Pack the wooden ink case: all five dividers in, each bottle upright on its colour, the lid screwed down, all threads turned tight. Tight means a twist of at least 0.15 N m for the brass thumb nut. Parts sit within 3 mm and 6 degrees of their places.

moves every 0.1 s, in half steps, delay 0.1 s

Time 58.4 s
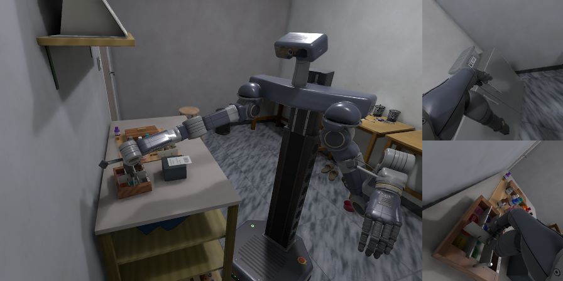C526 R413652466506598518452487587000t515541623i524552625m507552624r490543556l478542551e484599483 L610627361488598484558520579096t515512623i521394624m504394625r487393622l472396602e656648421

Rt501512495i498493497m499494497
Rt500499500i501500500m500501500
Rt500498500i501502500m500502500
Rt500498500i500503500m500503500
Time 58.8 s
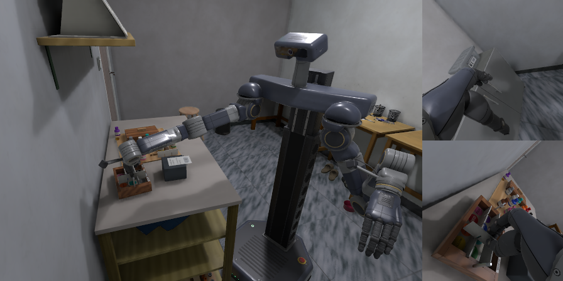C526 R413651466506598518452487587000t515539624i525553626m507554625r490543556l478542551e484599483 L610627361488598484558520579096t515512623i521394624m504394625r487393622l472396602e656648421

R503498503t500497500i500504500m500504500
Ri500504500m499502500r500499502l500498502
R503498503495500503500t500494500i500507500m500506500r500500504l500499504
R505498507489502509500i499505500r500499503l500499503
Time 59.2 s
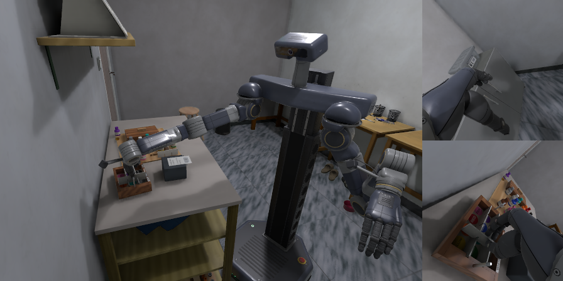C526 R413651466505598518452487587007t515535624i525558625m507557625r490542557l478540552e483600485 L610627360488598484558520579096t515512623i521394624m504394625r487393622l472396602e656648421

R508498512485502511500m500504501r500497504l501498503
R508498512482502511500t500502501i499497500m500498501r500498507l501499505
R506498508488500508500t500504501i500495500m499496501
Ri500495500m500494500
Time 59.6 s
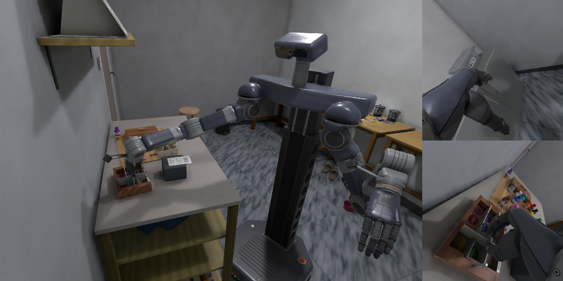C526 R414651467498600507454493589013t515532624i524560626m507560626r490540564l479539558e480607499 L610627361488598484558520579096t515512623i521394624m504394625r487393622l472396602e656648421

Rt500506500i500494500m500494500
Rt500501500i500494500m500494500
Ri500494500m500495500
Rt501509497i499496498m499496498r500500499
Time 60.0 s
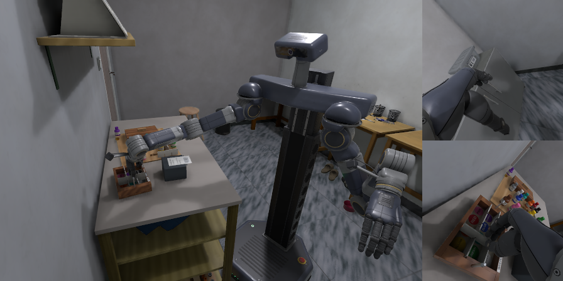C526 R414651467497600506454493588002t515536625i524553626m506553626r490540566l479539559e480607499 L610627360488598484558520579096t515512623i521394624m504394625r487393622l472396602e656647421

R502498501t503528489i497488494m499489493r500500497l500500498
Rt505540478i495483490m498483488l501500497
Rt506540477i495481490m498481488r500500497
Rt505539477i494480490r500500497l501501497
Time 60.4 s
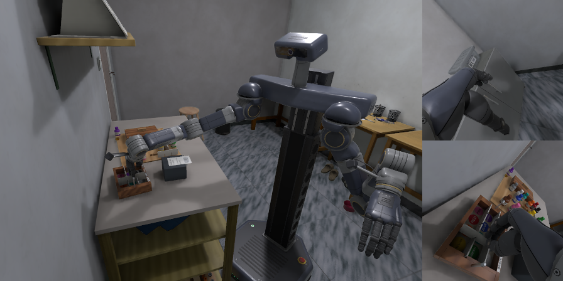C526 R414651467497600506454493588000t515540624i524551625m507551625r490540563l479539557e480607499 L610627361488598484558520579096t515512623i521394624m504394625r487393622l472396602e656648421

Rr500500497
Rr500500497l500500498
Ri495480489r500500497l500500498
hold
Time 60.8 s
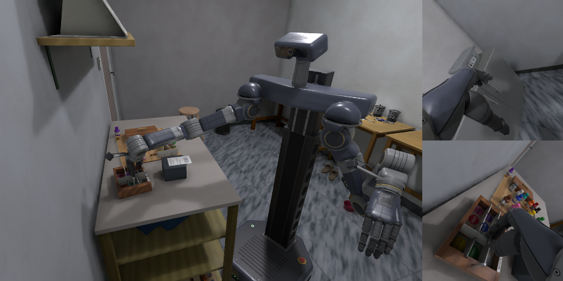C526 R414651467497600506454493588000t515540624i523552625m506551625r490540560l479540554e480607499 L610627361488598484558520579096t515512623i521394624m504394625r487393622l472396602e656648421

Rr500501497l500501498
R500500500
hold
R502498501r500501499l500501499
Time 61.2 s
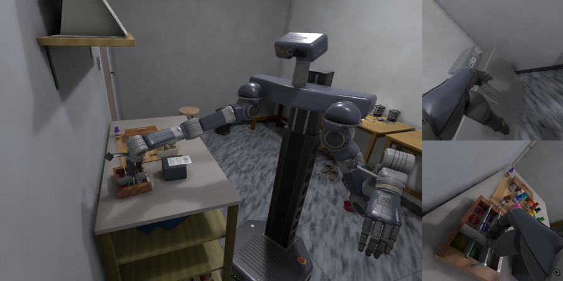C526 R414651467497600507454493588000t515540624i523552625m506551625r490541557l478541552e480607498 L610627361488598484558520579096t515512623i521394624m504394625r487393622l472396602e656648421

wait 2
R500498503500500503500r499501499
R503492503498500509500
R507488504497498513500
R507488504498496514500
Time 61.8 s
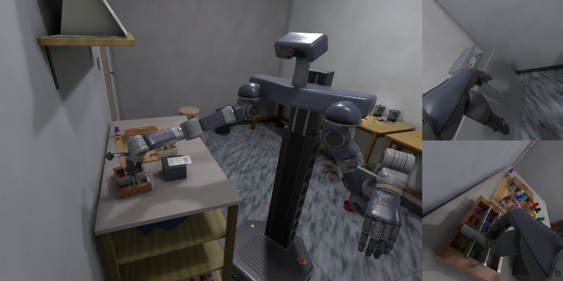C526 R414650467493600505454492588000t515540624i523552625m506551625r490542556l478542551e480609502 L610627360488598484558520579096t515512623i521394624m504394625r487393622l472396602e656648421

R505496504499498510500
R503506503
R502510501
R502510501
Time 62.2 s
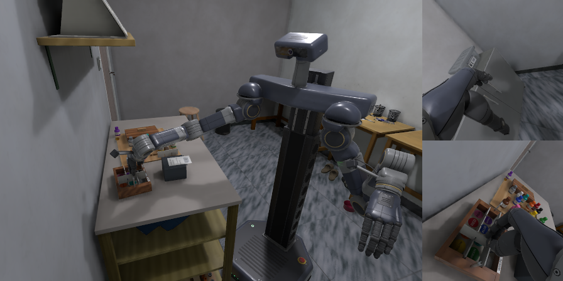C526 R415650467487599505453490588000t515540624i523552625m506551625r490542556l478542551e480611504 L610627361488598484558520579096t515512623i521394624m504394625r487393622l472396602e656647421

R502510501
R502510501
R502512501
R502512501
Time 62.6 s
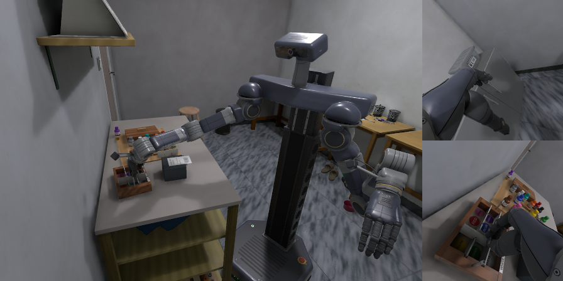C526 R415652467487599505453490588000t515540624i523552625m506551625r490542556l478542551e481612504 L610627361488598484558520579096t515512623i521394624m504394625r487393622l472396602e656647421

R500514503
R500514503
R503514503
R503518503
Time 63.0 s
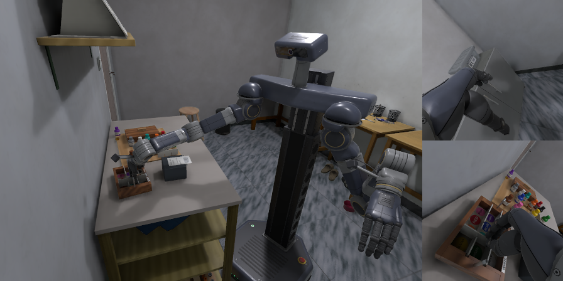C526 R415654467487599505453489588000t515540624i523552625m506551624r490542556l478542551e481613503 L610627361488598484558520579096t515512623i521394624m504394625r487393622l472396602e656647421

R500518503
hold
hold
hold
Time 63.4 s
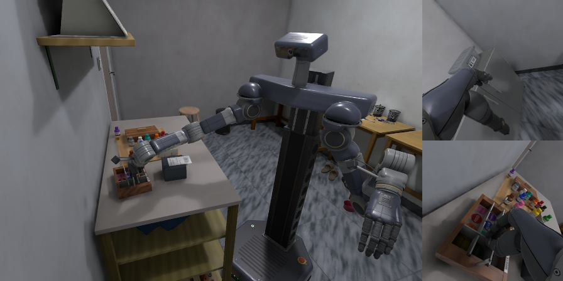C526 R415656467487599505453490588000t515540624i523552625m506551624r490542556l478542551e481614503 L610627361488598484558520579096t515512623i521394624m504394625r487393622l472396602e656648421

R503508503
R503510503
R503512503
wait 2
R502504504t503526488i497487494m499487493
R502500504t500506498i499497499m500497499e497494503
R505500504t500499500i500501500m501501500
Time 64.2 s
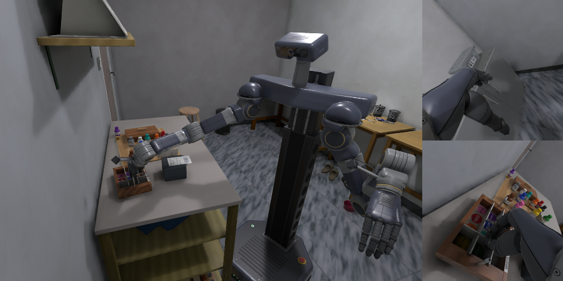C526 R415656467487599505453490588000t514540624i522552625m505551625r490542556l478542551e481613503 L610627360488598484558520579096t515512623i521394624m504394625r487393622l472396602e656647421

R505500504t501498500i501502500m501502500
Rt501497500i500503500m500503500
Rt500496500i500506500m500507500r500500501l500500501
Rt500495500m500508500r500500503l501498503
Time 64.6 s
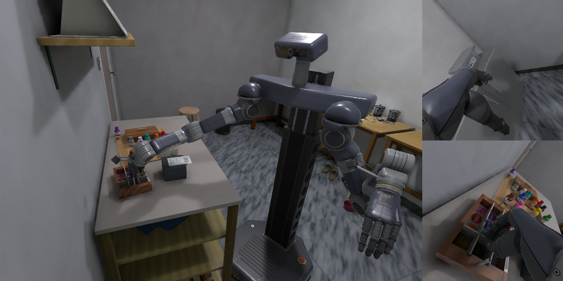C526 R415656467487599505453490588003t515536624i523555625m506554625r490542556l478542551e481613504 L610627361488598484558520579096t515512623i521394624m504394625r487393622l472396602e656647421

R500484503t500498500i501504500m500508500r500499504l501497504
R502464501m500506501r500498506l501497504
R503444505500496500500m500503501r500500504l500499505
R504432511500492500500t500498500i500502500r500500504l500501503
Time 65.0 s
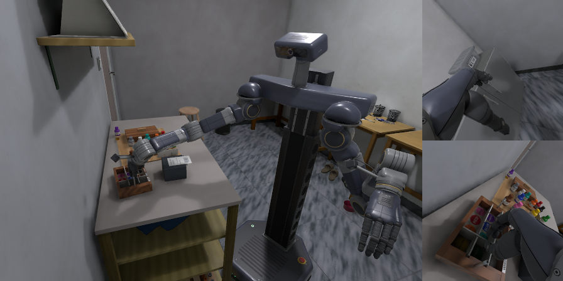C526 R415651467488599505453490588013t515533624i524560625m506563625r490541562l479538556e480611505 L610627361488598484558520579096t515512623i521394624m504394625r487393622l472396602e656647421

R503440521500484500500t500490500i500510500m500507500l500501503
R505462536498472499500i500510500r500500502
R508482552500460497500r500500501e500516595
R510494562500450497500t500497500r500499501
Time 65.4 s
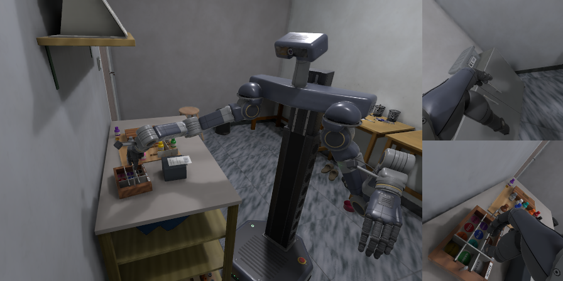C526 R416640473487599502439490579029t515525624i524569625m506569625r490541565l478539559e478612519 L610627360488598484558520579096t515512623i521394624m504394625r487393622l472396602e656648421

R512500566500444497500
R515500568500442497500r500499501
R513500570500442497500e545522610
R512500571501440496500
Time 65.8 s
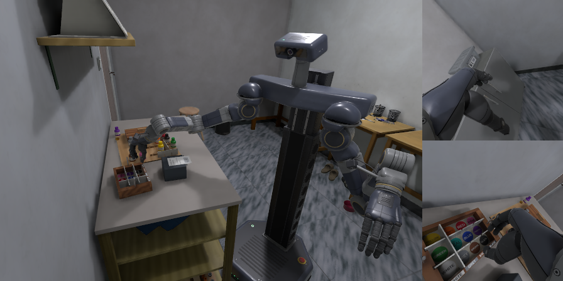C526 R418640487490599498412492547032t515523624i524570625m506570625r490540566l478539560e485618544 L610627361488598484558520579096t515512623i521394624m504394625r487393622l472396602e656647420

R512500571501440496500
R513500570500440497500
R511500570501442498500e561510574
R511500570501442498500e557502565
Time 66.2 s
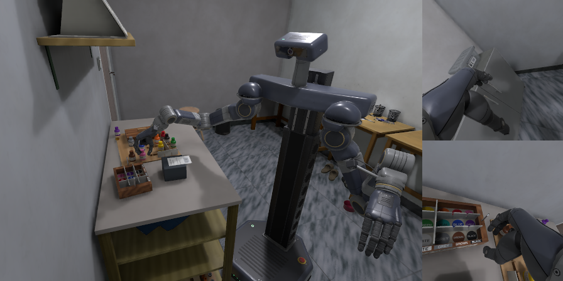C526 R421641502494600494400494503032t515523624i524570625m506570625r490540566l478539560e499621562 L609627361488598484558520579096t515512623i521394624m504394625r487393622l472396602e656647421

R513500570503440497500
R513502570504440498500
R512502571503440500500
R513502570503440500500
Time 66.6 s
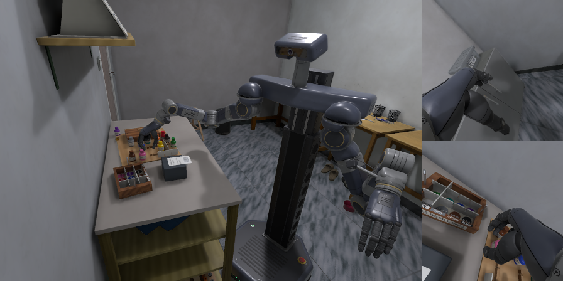C526 R423641518498600495408496460032t515523624i524570625m506570625r490540566l478539560e508621572 L610627361488598484558520579096t515512623i521394624m504394625r487393622l472396602e656647420

R512502569503440500500
R512502569504438498500
R512502569503438500500
R513502567503440500500e483466507
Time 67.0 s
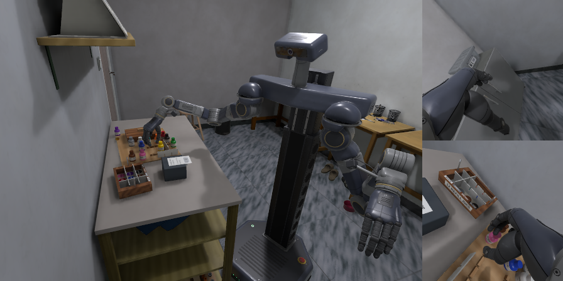C526 R425642533501600496435498424032t515523624i524570625m506570625r490540566l478539560e509617575 L609627361488598484558520579096t515512623i521394624m504394625r487393622l472396602e656647420

R513502567504440501500
R515500566504442501500
R513502559503448503500
R511504552503456503500
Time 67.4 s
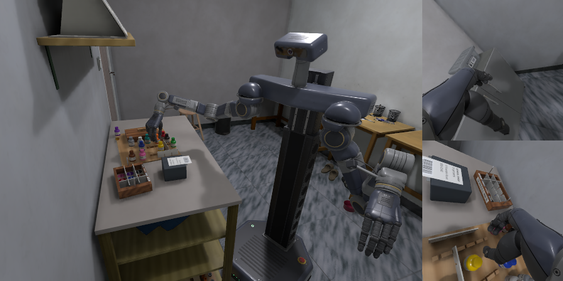C526 R427643547501600499474499404032t515523624i524570625m506570625r490540566l478539560e503610574 L609627361488598484559520579096t515512623i521394624m504394625r487393622l472396602e656647420

R508508539502466501500
R506516527502476501500
R505514512503486500500
R503506505
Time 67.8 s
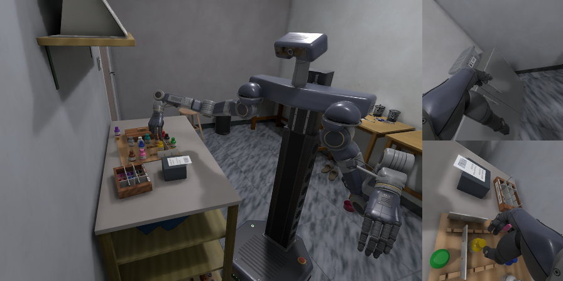C526 R429646555500600499496499400032t515523624i524570625m506570625r490540566l478539560e499606572 L609627361488598484558520579096t515512623i521394624m504394625r487393622l472396602e656647420

hold
hold
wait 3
R504498498
hold
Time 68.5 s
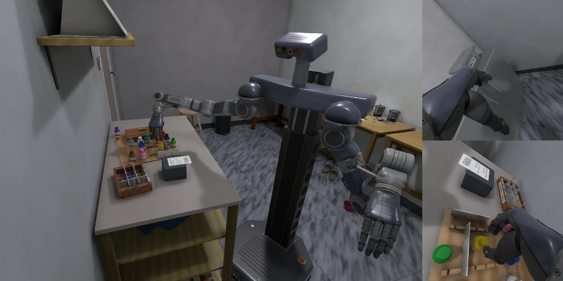C526 R429646555500600500497500400032t515523624i524570625m506570625r490540566l478539560e499606572 L609627361488598484558520579096t515512623i521394624m504394625r487393622l472396602e656647420

hold
R502500501
R503506500499500502500
R504514501
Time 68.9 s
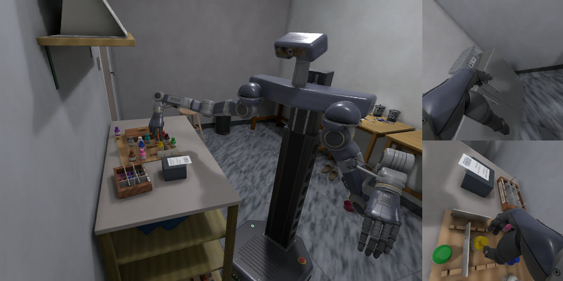C526 R429647555500600500497500400032t515523624i524570625m506570625r490540566l478539560e499607572 L609627361488598484558520579096t515512623i521394624m504394625r487393622l472396602e656647420

R504524501t501505499i500498499m500497499r500500499l501500499
R503530500t500503500i500497500m500497500r500501500l501500500
R503526500t500504500i500496500m500496500
R503516500t500502501m500496501r500500501e502502501
